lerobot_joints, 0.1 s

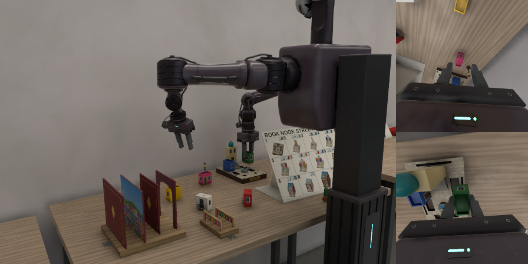R joints 83 18 -105 66 -71 1 140, 558 -111 94, 0 -1 -100, -2 -100 1, 31. L joints 96 69 -103 101 -68 12 54, 490 295 212, 10 -29 -95, 94 34 0, 42. Torso joints 791. Base. Camera -687 969 532, 83 -52 -19, -53 -85 -2
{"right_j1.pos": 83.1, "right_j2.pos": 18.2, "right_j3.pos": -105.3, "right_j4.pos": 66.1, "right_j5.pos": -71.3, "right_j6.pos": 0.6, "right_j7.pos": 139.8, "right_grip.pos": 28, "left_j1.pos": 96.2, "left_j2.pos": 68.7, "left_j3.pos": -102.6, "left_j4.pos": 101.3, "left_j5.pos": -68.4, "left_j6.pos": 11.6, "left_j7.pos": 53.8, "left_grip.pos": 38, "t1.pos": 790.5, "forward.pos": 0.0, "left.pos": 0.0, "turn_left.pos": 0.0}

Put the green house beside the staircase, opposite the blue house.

{"right_j1.pos": 82.4, "right_j2.pos": 14.9, "right_j3.pos": -105.3, "right_j4.pos": 61.7, "right_j5.pos": -71.1, "right_j6.pos": 1.1, "right_j7.pos": 139.0, "right_grip.pos": 0, "left_j1.pos": 96.2, "left_j2.pos": 68.7, "left_j3.pos": -102.5, "left_j4.pos": 101.4, "left_j5.pos": -68.4, "left_j6.pos": 11.6, "left_j7.pos": 53.9, "left_grip.pos": 38, "t1.pos": 790.5, "forward.pos": -0.1, "left.pos": 0.0, "turn_left.pos": 0.0}
